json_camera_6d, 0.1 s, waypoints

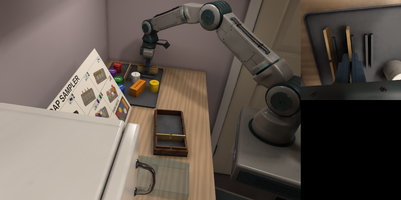R -13 -168 1311, -7 81 58, -14 57 -81, 3. Camera 1521, 7 -81 -58
{"arm": {"position": [-0.013, -0.168, 1.311], "rotation": [0.988, 0.140, -0.070, -0.138, 0.570, -0.810], "gripper": 0.003}}

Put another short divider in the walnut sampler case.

{"arm": {"position": [-0.004, -0.186, 1.257], "rotation": [0.988, 0.140, -0.070, -0.138, 0.570, -0.810], "gripper": 0.000}}
